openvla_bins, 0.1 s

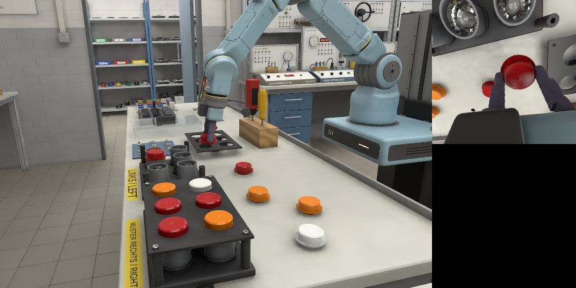R -17 -20 925, -15 96 25, -24 -28 93, 43. Base. Camera 335, -3 -96 -28

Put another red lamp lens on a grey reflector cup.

110 128 124 128 128 128 126 128 128 128
